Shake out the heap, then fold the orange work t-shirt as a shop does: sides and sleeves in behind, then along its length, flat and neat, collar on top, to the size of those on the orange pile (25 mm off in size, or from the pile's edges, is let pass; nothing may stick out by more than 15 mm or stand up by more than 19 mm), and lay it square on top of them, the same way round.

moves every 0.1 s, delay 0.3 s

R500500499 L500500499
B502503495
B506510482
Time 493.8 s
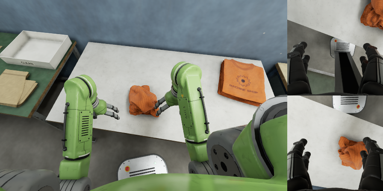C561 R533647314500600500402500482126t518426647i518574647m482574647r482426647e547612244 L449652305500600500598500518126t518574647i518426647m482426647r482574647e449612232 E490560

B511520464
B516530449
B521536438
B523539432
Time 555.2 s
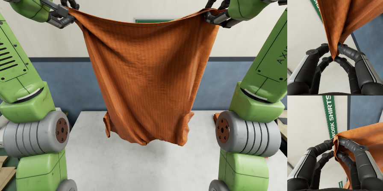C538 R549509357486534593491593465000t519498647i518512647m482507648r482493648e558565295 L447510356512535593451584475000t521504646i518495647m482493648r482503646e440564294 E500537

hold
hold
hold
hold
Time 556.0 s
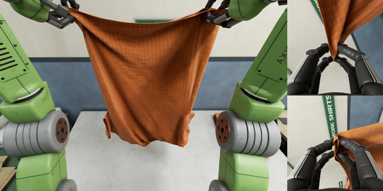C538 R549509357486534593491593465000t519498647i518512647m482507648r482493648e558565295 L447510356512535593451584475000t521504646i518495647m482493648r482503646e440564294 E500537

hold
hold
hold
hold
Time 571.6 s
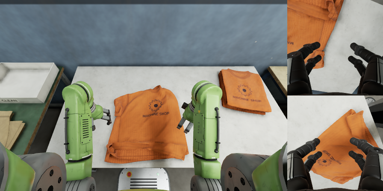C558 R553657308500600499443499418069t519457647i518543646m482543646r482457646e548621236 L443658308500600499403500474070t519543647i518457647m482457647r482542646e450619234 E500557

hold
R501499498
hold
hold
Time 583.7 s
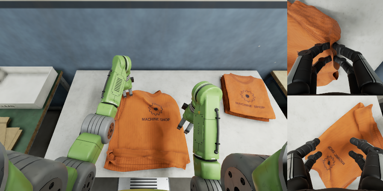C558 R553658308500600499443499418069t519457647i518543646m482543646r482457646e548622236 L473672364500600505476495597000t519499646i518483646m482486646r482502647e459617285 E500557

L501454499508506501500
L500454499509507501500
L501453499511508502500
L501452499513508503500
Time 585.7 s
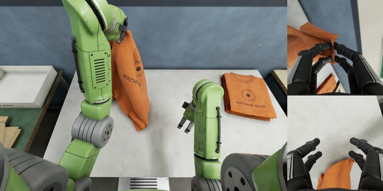C558 R553655309500600499443500418069t519457647i518543646m482543646r482457646e548620237 L477568368507559581535423553000t519500646i518484645m482487646r482502647e462598281 E500557

L501448498508506508500
L501447497509506507500
L501448497509506507500
L501447497509506507500
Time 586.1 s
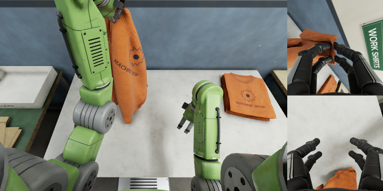C558 R553656309500600499443500418069t519457647i518543646m482543646r482457646e548620237 L477547368508550586547422541000t519500646i518484645m482487645r482502647e465588289 E500557

L500447498508505507500
L500448498508505507500
L501448497509506507500
L501448497509506507500
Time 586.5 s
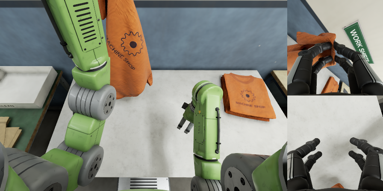C558 R553657309500600499443500418069t519457647i518543646m482543646r482457646e548621237 L478526367511541591558424528000t519500646i518484645m482487645r482502647e466574293 E500557

L500447497509506507500
L500451497509505506500
L499468498506503504500
hold
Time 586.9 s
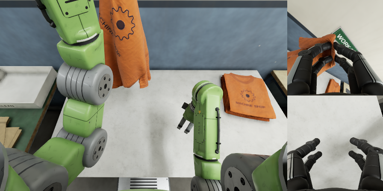C558 R553657308500600499443500418069t519457647i518543646m482543646r482457646e548621237 L479504367514532594568428515000t519500646i518484645m482487645r482502647e466559296 E500557

hold
L500500498
hold
hold
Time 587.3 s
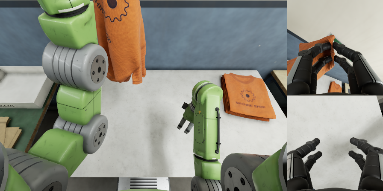C558 R553657308500600499443500418069t519457647i518543646m482543646r482457646e548621237 L479490367517526595573432506000t519500646i518484645m482487645r482502647e465549297 E500557

E500488
E500461
E500429
E500403
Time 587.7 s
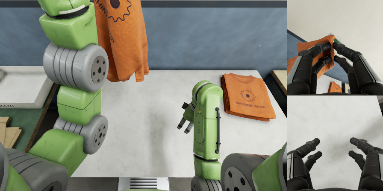C558 R553657308500600499443500418069t519457647i518543646m482543646r482457646e548621236 L479490367517526595573432506000t519500646i518484645m482487645r482502647e465550297 E500557

E500396
E500410
E500441
hold
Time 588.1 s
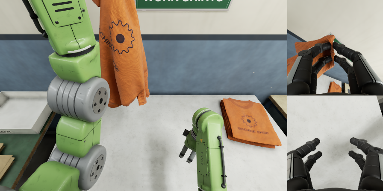C545 R553662305500600499443500418069t519457647i518543646m482543646r482457646e548626233 L479495364517526595573431506000t519500646i518484645m482487645r482502647e465555294 E500544

hold
hold
hold
hold
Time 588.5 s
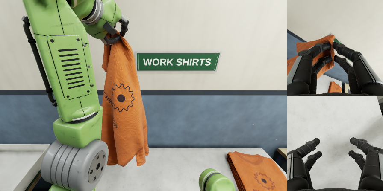C527 R553669303500600499443500418069t519457647i518543646m482543646r482457646e548633231 L479503362517526595573431506000t519500646i518484645m482487645r482502647e466563292 E500527

hold
hold
hold
hold
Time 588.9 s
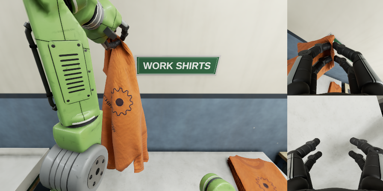C526 R553670303500600499443500418069t519457647i518543646m482543646r482457646e548634231 L479503362517526595573431506000t519500646i518484645m482487645r482502647e466563292 E500526

hold
hold
hold
hold
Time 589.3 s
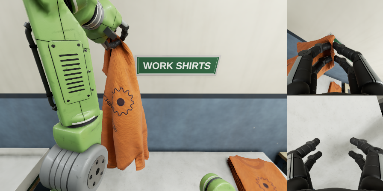C526 R553670303500600499443500418069t519457647i518543646m482543646r482457646e548634231 L479503362517526595573431506000t519500646i518484645m482487645r482502647e466563292 E500526

hold
hold
hold
hold
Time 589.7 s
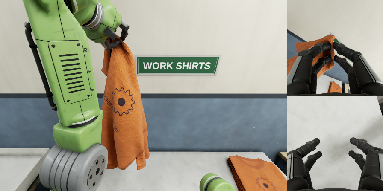C526 R553670303500600499443500418069t519457647i518543646m482543646r482457646e548634231 L479503362517526595573431506000t519500646i518484645m482487645r482502647e466563292 E500526

hold
hold
hold
hold
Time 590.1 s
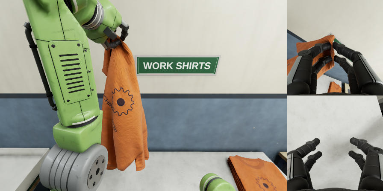C526 R553670303500600499443500418069t519457647i518543646m482543646r482457646e548634231 L479503362517526595573431506000t519500646i518484645m482487645r482502647e466563292 E500526

R498495513506502501500 L500499498500503500500
R496491528512504502500e501512513 L500499499500506500500
R495488536515505502500 L499499500501508500500
R494489536515505503500e501510514 L499499500501508500500
R494488535515505503500 L499499499501507500500
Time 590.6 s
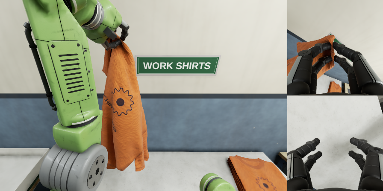C526 R553669305500600502442501418069t519457647i518543646m482543646r482457646e548635232 L479503362518526595573431505000t519500646i518484645m482487645r482502647e465563292 E500526

R495488534515505503500 L500499498500507500500
R495488534515505502500 L501499497500508501500
R495488534515505503500 L501499497500508501500i500543473
R495486532515505503500 L501499499500508500500
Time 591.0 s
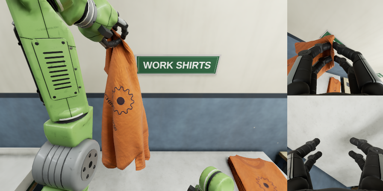C526 R551664320497597522436515424069t519457647i518543646m482543646r482457646e549639238 L480503362528526592573431497000t519500646i518484645m482487645r482502647e460563294 E500526

R494481527514504503500 L500499499500507500500
R493474520510501505500 L500499498501506500500
R493467513506498508500 L500499497501506500500
R493460506503497510500 L501499497501505500500
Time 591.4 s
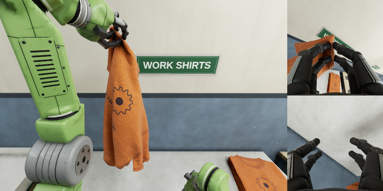C526 R549659336496591542430528434069t519457647i518543646m482543646r482457646e549644245 L480503362538526589572432489000t519500646i518484645m482487645r482502647e456562296 E500526

R493456503502496510500 L501499497500505500500
R492455502502496510500 L501500498500505500500
R492455502502496510500 L501499498500505500500
R492455501502496510500e504489514 L501499498500505500500e495501510
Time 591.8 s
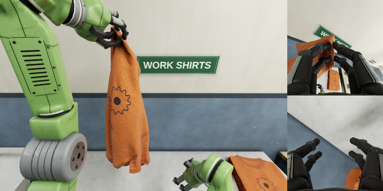C526 R546646343487585551428527436069t519457647i518543646m482543646r482457646e550642251 L481502362545526586571432483000t519500646i518484645m482487645r482502647e452562298 E500526

R492455501502496510500 L501499498500504500500
R492455502502495510500 L501499498501504500500
R492455502502495510500 L502499498500505500500
R492455502502496510500 L501499498500505500500
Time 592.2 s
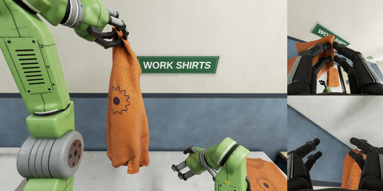C526 R542627344472580552428519433069t519457647i518543646m482543646r482457646e552634260 L481503361551526582570432478000t519500646i518484645m482487645r482502647e450562300 E500526

R492455502502496510500 L501499499500505500500
R493459501502496509500 L501499500500504500500
R493462501502497509500 L500499498500504500500
R493462501502497509500 L500500496500503500500
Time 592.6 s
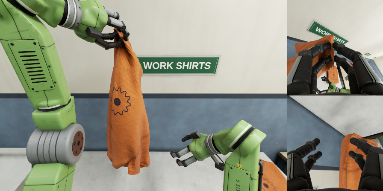C526 R538609345458574552431510429069t519457647i518543646m482543646r482457646e556625269 L482503361556526579568432474000t519500646i518484645m482487645r482502647e447563308 E500526

R493459501502496509500
R494466500502497508500 L501500497500502500500
R497482499
hold
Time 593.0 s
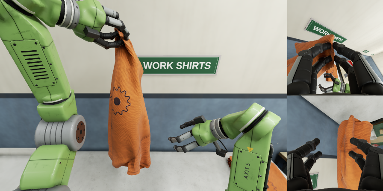C527 R535592346446567551433503426069t519457647i518543646m482543646r482457646e559617277 L483503361560526576567432471000t519500646i518484645m482487645r482502647e445563317 E500526

hold
hold
hold
R500499498
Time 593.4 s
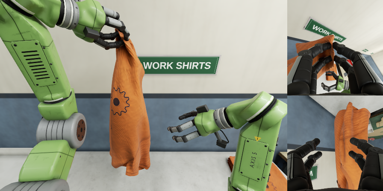C527 R533583347440562551435500424069t519457647i518543646m482543646r482457646e561613282 L483503361561526575567432470000t519500646i518484645m482487645r482502647e444563318 E500526

R499499498 L500499497
hold
hold
hold
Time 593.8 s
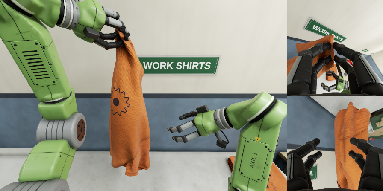C526 R533583347440562551435500424069t519457647i518543646m482543646r482457646e562613282 L483503361561526575567432470000t519500646i518484645m482487645r482502647e444563318 E500526

hold
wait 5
L500499498505501505500
L500499498509503510500
L500499498510504513500
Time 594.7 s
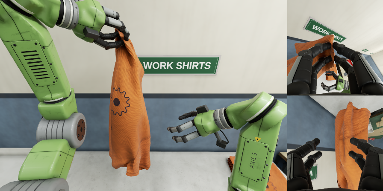C526 R533583347440562551435500424069t519457647i518543646m482543646r482457646e561613282 L483503360561526575566432470000t519500646i518484645m482487645r482502647e444563319 E500526

L500499498510505513500
L500499498510505513500
L500499498510504512500
L500499498510504512500
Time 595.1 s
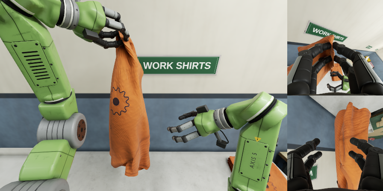C526 R533583347440562551435500424069t519457647i518543646m482543646r482457646e561613282 L483503360560526575573443462000t520500646i518484645m482487645r482502647e445563318 E500526

L500499498511504513500
L500499499511505513500
L500499498510505512500
L499499498510504512500
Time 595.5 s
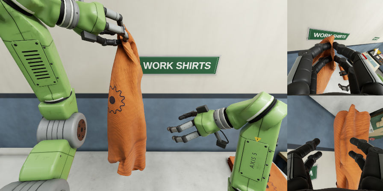C526 R533583347440562551435500424069t519457647i518543646m482543646r482457646e561613282 L483503360561526575578463450000t520500646i518484645m482487645r482502647e445563318 E500526

L499499498510504512500
L500499498510504513500
L500499498510504513500
L501500498510504512500
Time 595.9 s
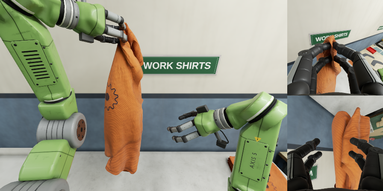C526 R533583347440562551435500424069t519457647i518543646m482543646r482457646e561613282 L483503360561526575579485441000t520499646i518484645m482487645r482502647e444563318 E500526

L500499499510504511500
L500499498507503508500
hold
hold
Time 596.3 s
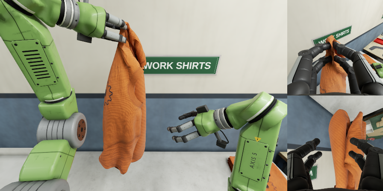C526 R533583347440562551435500424069t519457647i518543646m482543646r482457646e561613282 L483503360560526575576508436000t520499646i518484645m482487645r482502647e445563318 E500526

hold
hold
hold
hold
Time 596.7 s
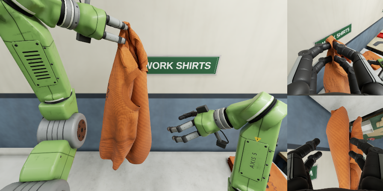C526 R533583347440562551435500424069t519457647i518543646m482543646r482457646e561613282 L483503360560526575574518435000t520499646i518484645m482487645r482502647e445563318 E500526

hold
hold
hold
hold
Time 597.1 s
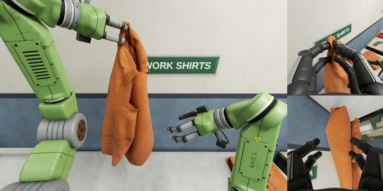C526 R533583347440562551435500424069t519457647i518543646m482543646r482457646e561613282 L483503360561526575574517435000t520499646i518484645m482487645r482502647e445563318 E500526

hold
hold
hold
hold
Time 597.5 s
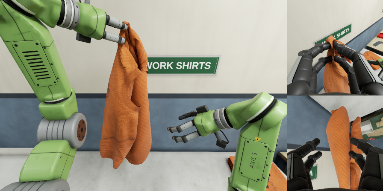C526 R533583347440562551435500424069t519457647i518543646m482543646r482457646e561613282 L483503360561526575574517435000t520499646i518484645m482487645r482502647e445563318 E500526

hold
hold
hold
hold
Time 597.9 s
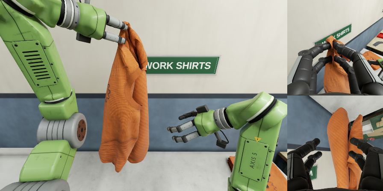C526 R533583347440562551435500424069t519457647i518543646m482543646r482457646e561613282 L483503360560526575574517435000t520499646i518484645m482487645r482502647e445563318 E500526

hold
hold
hold
hold
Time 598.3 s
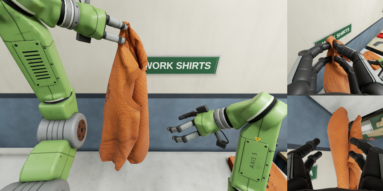C526 R533583347440562551435500424069t519457647i518543646m482543646r482457646e561613282 L483503360560526575574517435000t520499646i518484645m482487645r482502647e445563318 E500526

hold
hold
hold
hold
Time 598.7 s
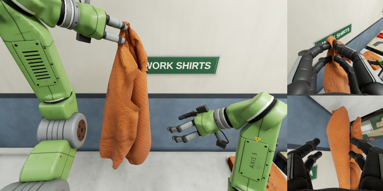C526 R533583347440562551435500424069t519457647i518543646m482543646r482457646e561613282 L483503360561526575574517435000t520499646i518484645m482487645r482502647e445563318 E500526

hold
hold
hold
hold
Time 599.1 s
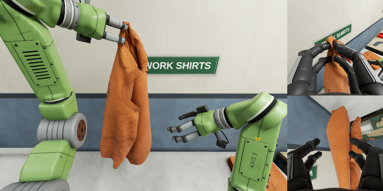C526 R533583347440562551435500424069t519457647i518543646m482543646r482457646e561613282 L483503360561526575574517435000t520499646i518484645m482487645r482502647e445563318 E500526

hold
hold
hold
hold
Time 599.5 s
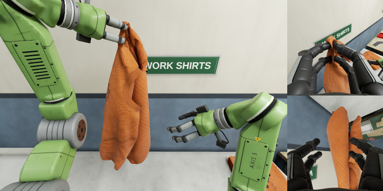C526 R533583347440562551435500424069t519457647i518543646m482543646r482457646e561613282 L483503360561526575574517435000t520499646i518484645m482487645r482502647e445563318 E500526

hold
hold
hold
hold
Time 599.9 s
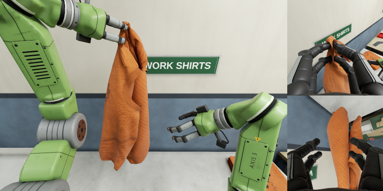C526 R533583347440562551435500424069t519457647i518543646m482543646r482457646e561613282 L483503360560526575574517435000t520499646i518484645m482487645r482502647e445563318 E500526

hold
hold
hold
hold
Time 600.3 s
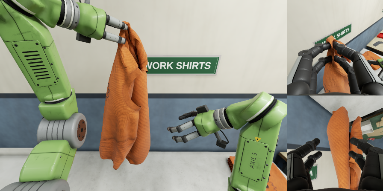C526 R533583347440562551435500424069t519457647i518543646m482543646r482457646e561613282 L483503360560526575574517435000t520499646i518484645m482487645r482502647e445563318 E500526

hold
R489503494501497500500t500506500i500494500m500494500r500506500
R478507490501494501500t500511500i500488500m500489500r500511500
R472510488501493501500t500512500i500488500m500488500r500512500
R472510489501493502500t500504500i500494500m500494500r500506500
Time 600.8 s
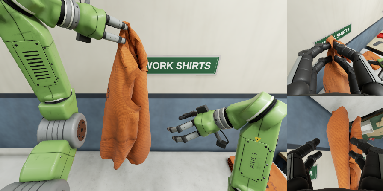C526 R533583346440562551435500424069t519457647i518542646m482542646r482457646e561613282 L483503360561526575574517435000t520499646i518484645m482487645r482502647e445563318 E500526

R473509490501493502500t500515496i500479495m500478495r500522495
R474508492501494501500t500502500i500498500m500497500r500503500
R474507496t500510498i500487497m500487497r500513497
R474506500t500495502i500507502m500508502r500492502
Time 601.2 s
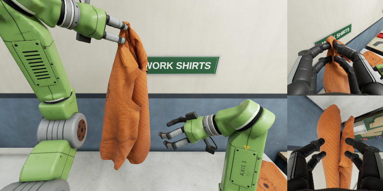C526 R521588342434560546443500418045t519469647i518530646m482531646r482469646e557619281 L483503360560526575574517435000t520499646i518484645m482487645r482502647e445563318 E500526

R474506503500499501500
R475505505r500492502
R475505505i500504501
R477505505
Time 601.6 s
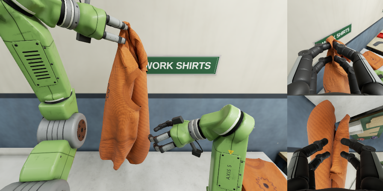C526 R510591342432559543447500416032t519475646i518523645m482523645r482477645e552623281 L483503360560526575574517435000t520499646i518484645m482487645r482502647e445563318 E500526

R485503502
hold
hold
hold
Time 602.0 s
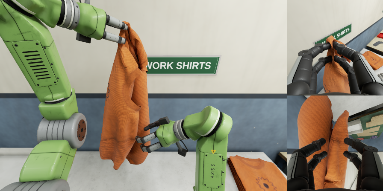C527 R500593344431559543447500415041t519471647i518529647m482529646r482472647e546625283 L483503360560526575574517435000t520499646i518484645m482487645r482502647e445563318 E500526

hold
hold
hold
R501499500
